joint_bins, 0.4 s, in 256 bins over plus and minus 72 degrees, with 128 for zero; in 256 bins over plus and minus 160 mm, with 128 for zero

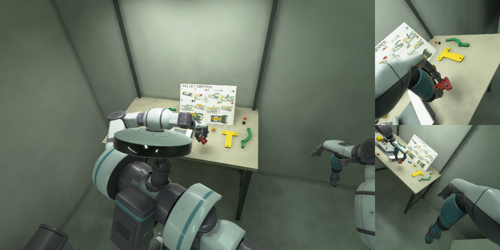R joints 114 93 -54 111 112 -83 -13, 528 -499 385, 0 0 -100, 81 59 1, 119, tips 21 -14 152, 30 130 154, 6 130 155. L joints 94 56 -68 131 47 -83 64, 635 149 98, 1 0 -100, -99 13 -1, 18, tips 21 -36 154, 34 -74 155, 9 -75 154. Torso joints 421. Base. Camera -159 -375 1075, 58 46 -67, 58 -81 -6

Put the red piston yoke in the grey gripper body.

128 128 128 128 128 128 128 255 128 128 128 128 128 128 128 128 128 126 150 137 132 136 130 129 6 128 128 128 128 128 128 128 128 128 128 128 128 128
